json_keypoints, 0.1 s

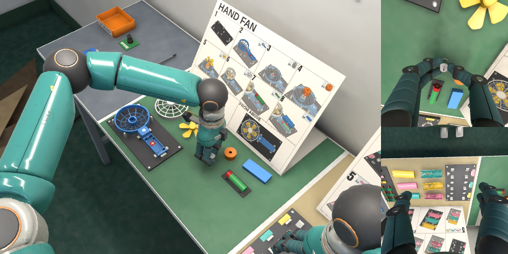R 423 -118 214, 0 0 -100, 0 100 0, 126, tips 0 -75 146, 12 74 147, -12 74 147. L 541 261 28, 0 0 -100, 98 22 0, 8, tips 0 13 145, 12 -11 147, -12 -12 146. Base. Camera 190 -123 814, 37 49 -79, 76 -65 -5
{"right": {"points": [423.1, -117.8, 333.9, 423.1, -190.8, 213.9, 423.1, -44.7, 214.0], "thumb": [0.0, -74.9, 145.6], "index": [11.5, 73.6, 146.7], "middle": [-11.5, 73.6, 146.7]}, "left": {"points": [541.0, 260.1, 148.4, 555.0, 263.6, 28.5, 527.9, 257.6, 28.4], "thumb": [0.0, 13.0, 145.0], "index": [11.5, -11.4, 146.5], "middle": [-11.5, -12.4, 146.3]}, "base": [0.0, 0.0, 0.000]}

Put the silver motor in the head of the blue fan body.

{"left": {"points": [541.0, 260.1, 148.5, 551.2, 262.7, 28.6, 531.7, 258.4, 28.5], "thumb": [0.0, 4.3, 141.5], "index": [11.5, -5.4, 144.0], "middle": [-11.5, -6.2, 144.0]}, "base": [-0.1, 0.0, 0.000]}
